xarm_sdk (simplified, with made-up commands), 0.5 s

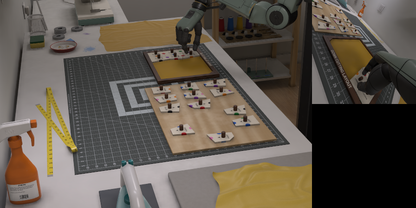R 285 -436 42, 0 0 -100, 100 -6 0, 15, tips 20 32 149, 20 80 150, 8 52 89, -13 48 79. Base. Camera 1790 1010 795, -60 -67 -44, -73 68 -5
arm.set_servo_cartesian([284.8, -435.5, 42.1, 179.8, -0.1, 86.4])
arm.set_gripper_position(108)
arm.move_thumb(19.7, 32.4, 149.0)
arm.move_index(20.2, 79.9, 149.7)
arm.move_middle(7.7, 52.2, 88.8)
arm.move_ring(-13.4, 48.1, 79.5)
base.move(0.0, 0.0, 0.0)

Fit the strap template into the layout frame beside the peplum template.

arm.set_servo_cartesian([306.9, -399.2, 72.2, 179.8, 0.0, 88.9])
arm.set_gripper_position(92)
arm.move_thumb(19.7, 33.9, 148.5)
arm.move_index(20.3, 77.3, 149.6)
arm.move_middle(7.8, 52.4, 89.9)
arm.move_ring(-13.4, 48.1, 79.6)
